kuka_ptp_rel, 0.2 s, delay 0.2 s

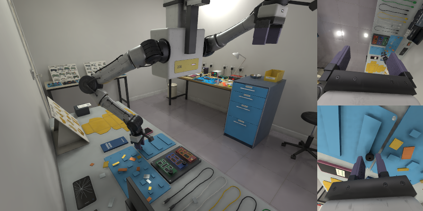R joints -55 51 -10 122 31 -54 0, 59 -354 843, -5 13 -99, 52 -84 -14, 30. L joints 117 6 -92 76 116 -97 71, 508 -52 1435, 0 0 -100, 0 -100 0, 94. Torso joints 527. Base. Camera 752 -704 1449, -74 54 -40, 59 80 -2

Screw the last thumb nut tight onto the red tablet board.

R: PTP_REL {A1 0.33, A2 -0.41, A3 -0.46, A4 -0.60, A5 -0.28, A6 0.25, A7 -0.19}
L: PTP_REL {A1 -0.01, A2 0.04, A3 0.00, A4 0.13, A5 0.03, A6 0.02, A7 0.08}
